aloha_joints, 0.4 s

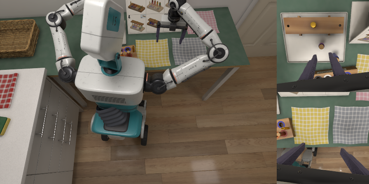R joints 143 58 -108 107 -55 108 -129, 356 -285 217, 0 0 -100, 0 -100 0, 128. L joints 112 25 -98 75 109 -96 67, 524 140 114, -1 0 -100, 30 -95 0, 42. Torso joints 206. Base. Camera -346 -195 1002, 40 6 -92, 12 -99 -2
[1.948, 0.440, -1.715, 1.313, 1.906, -1.681, 1.172, 0.33, 2.490, 1.007, -1.877, 1.872, -0.965, 1.886, -2.255, 1.00, 0.206, 0.000, 0.000, 0.000]

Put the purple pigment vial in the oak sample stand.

[1.838, 0.432, -1.738, 1.257, 1.817, -1.595, 1.114, 0.33, 2.490, 1.008, -1.877, 1.872, -0.965, 1.886, -2.255, 1.00, 0.206, 0.000, 0.000, 0.000]
